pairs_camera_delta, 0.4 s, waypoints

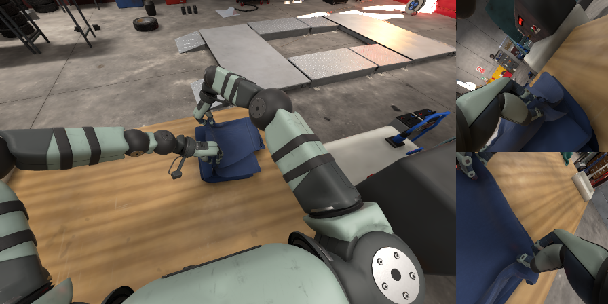R -86 -119 679, 25 47 84, -89 46 1, 0, tips 23 28 105, 18 42 106, 4 37 104, -11 39 103. L -40 34 570, 28 49 82, -93 36 10, 3, tips 9 -25 104, 18 -40 105, 3 -42 106, -10 -40 102. Base. Head -15 55. Camera 1371, 0 -57 -82

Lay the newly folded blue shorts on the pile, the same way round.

R: position x=-2 y=+2 z=+2 rotation rx=+0.6 ry=-0.3 rz=-0.4 thumb thumb_x=-5 thumb_y=+36 thumb_z=-19 index index_x=-3 index_y=-23 index_z=-13 middle middle_x=+1 middle_y=-9 middle_z=-6 ring ring_x=+0 ring_y=+1 ring_z=-1 | L: position x=-2 y=+2 z=+2 grip=-3 thumb thumb_x=+7 thumb_y=-36 thumb_z=-17 index index_x=-3 index_y=+20 index_z=-12 middle middle_x=+1 middle_y=+12 middle_z=-7 ring ring_x=+1 ring_y=+5 ring_z=-2 | base forward=+0 left=-1 turn_left=+0.0 | head pan=+0.1 tilt=+0.0
